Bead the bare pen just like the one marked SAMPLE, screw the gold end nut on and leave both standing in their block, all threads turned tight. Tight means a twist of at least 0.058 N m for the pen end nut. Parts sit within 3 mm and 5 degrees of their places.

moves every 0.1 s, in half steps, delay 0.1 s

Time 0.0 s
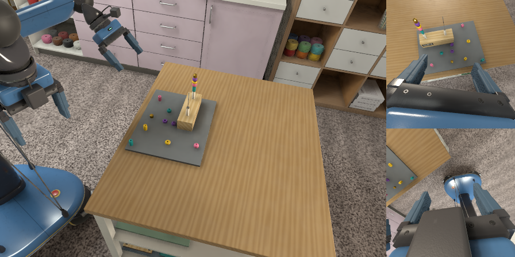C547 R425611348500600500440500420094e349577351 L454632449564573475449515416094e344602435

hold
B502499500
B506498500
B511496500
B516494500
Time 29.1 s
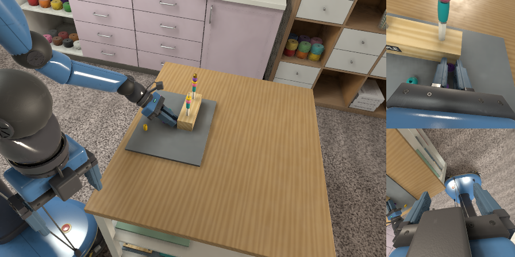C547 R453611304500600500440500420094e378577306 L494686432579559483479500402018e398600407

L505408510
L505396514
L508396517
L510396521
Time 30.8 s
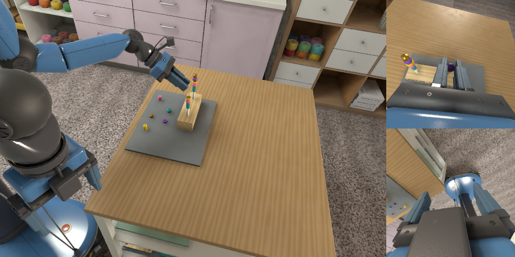C547 R453611303500600500440500420094e378577306 L504646437579559483479500402018e392602402

L512506497
L506506499
L502508500
L500510500
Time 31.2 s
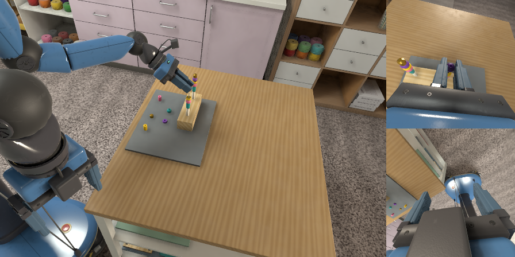C547 R453611303500600500440500420094e378577306 L507647436579559483479500402018e394601403

L498512500
L498512500
L500516500
L500518500
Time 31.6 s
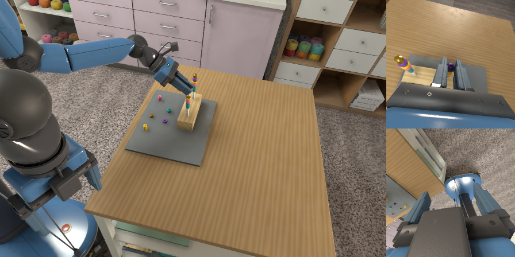C547 R453611303500600500440500420094e378577306 L507650436579559483479500402018e394601403

L500518500
L500516500500500500516
L498512500
L498506500
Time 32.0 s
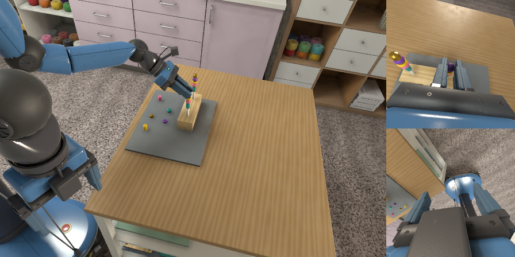C547 R453611303500600500440500420094e378577306 L507654436579559483479500402018e395601404

hold
hold
hold
hold
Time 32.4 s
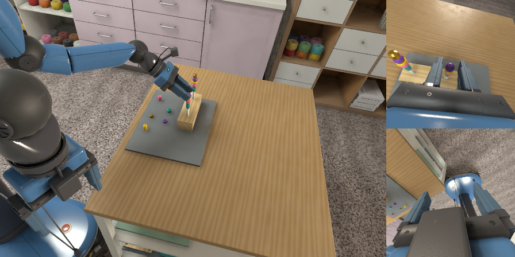C547 R453611303500600500440500420094e378577306 L507655436579559483479500402034e395601404

hold
L484496503
L467494507500500504500
L439508510504498520500
L417526514506498538495
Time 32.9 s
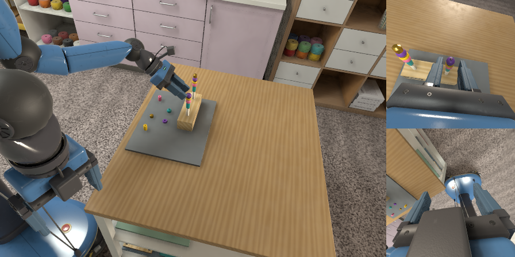C547 R453611303500600500440500420094e378577306 L502654437577562483479500402034e393601403

L415544514507496552500
L425554515510494559500
L431558512510496561500
L435560510510496561500
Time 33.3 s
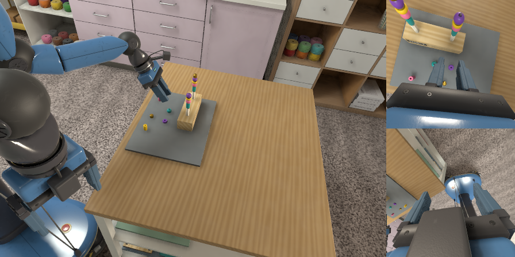C547 R453611303500600500440500420094e378577306 L484664440548587490483498402029e390602401

L439560512512494559500
L445558509511494555500
L462546506508496541500
L480532502507498528500
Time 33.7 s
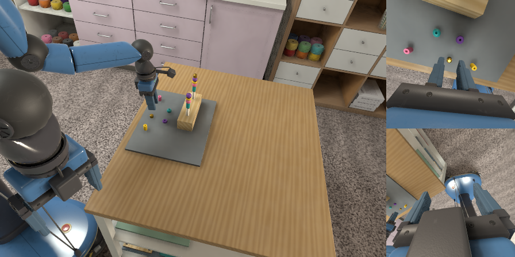C547 R453611303500600500440500420094e378577306 L471677442509600498487499401029e397600404

L492516501503500514500
hold
L500500500
hold
L500502500
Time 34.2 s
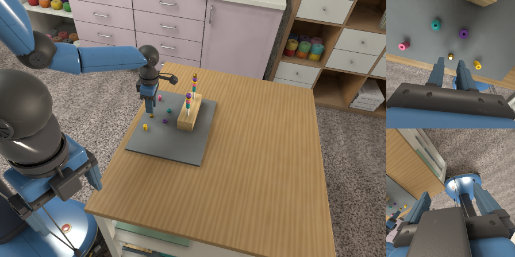C547 R453611303500600500440500420094e378577306 L470680443500600500488500401029e402599406

L500514500
L500526500
L500532500
L500534500
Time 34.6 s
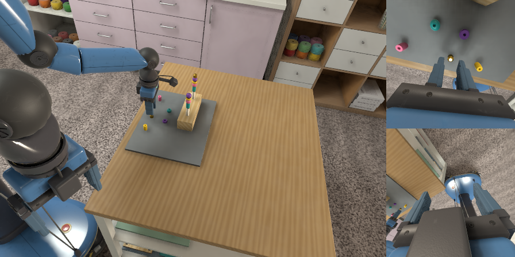C547 R453611303500600500440500420094e378577306 L470684442500600500487500401029e403599407

L500528500
L498520500500500500481
L498514500
L500508500
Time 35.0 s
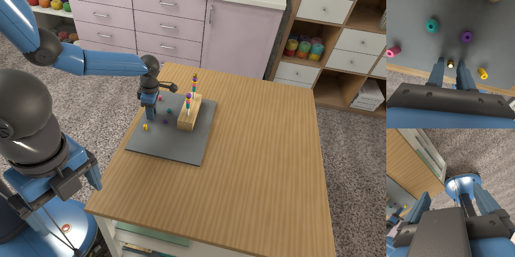C547 R453611303500600500440500420094e378577306 L469690442500600500487500401029e406598408

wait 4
L500500500500500500495
hold
hold
L500484500
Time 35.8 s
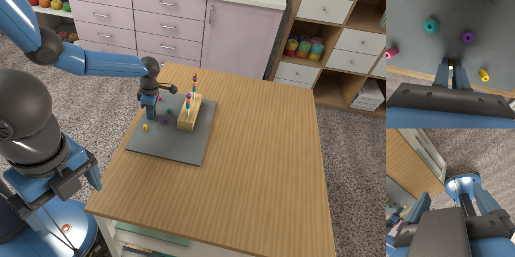C547 R453611303500600500440500420094e378577306 L470691442500600500487500401015e406598408

L500464500500498500500
L504438500500496500500
L510418497500494500500
L524408496500492500500
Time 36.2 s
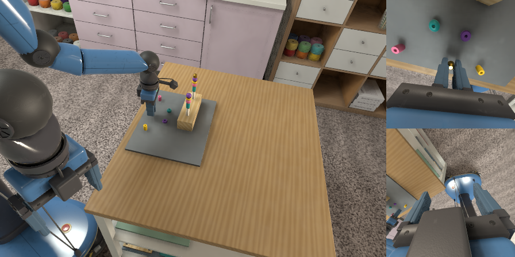C547 R453611303500600500440500420094e378577306 L470681443500600500490500401015e402599406

L537410492500492500500
L555418491500490500500
L569428488498488502500
L581436486498486502500
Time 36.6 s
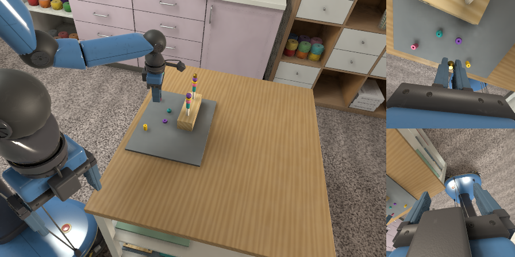C547 R453611303500600500440500420094e378577306 L478664441501600501496501400015e406598406

L585444486500486500500
L583450486500488500500
L579454487500488500500
L559466490500490498500
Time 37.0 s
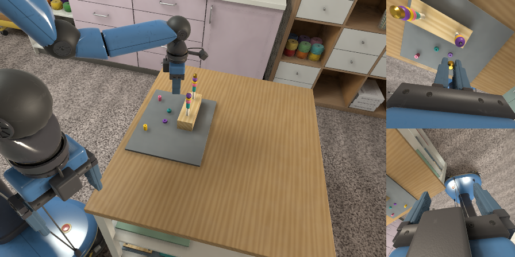C547 R453611303500600500440500420094e378577306 L496652438499600500506500400015e421591410

L538478494500494498500
L516490497
L504494498
hold
